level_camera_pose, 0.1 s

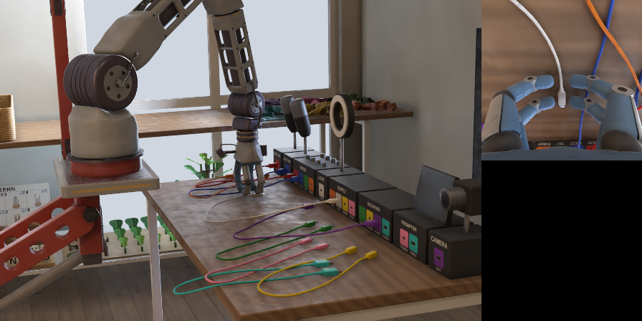R 7 516 2077, 0 100 1, -27 -1 96, 21, tips 19 -18 131, 18 19 130, -18 19 130, -18 -19 130. Base. Camera 527, -1 20 98, 100 3 0
R502629769500600501473499596021t500500500i500500500m500500500r500500500 B500500500

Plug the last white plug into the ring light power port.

R502632769500600501473499596011t500505500i500496500m500496500r500505500
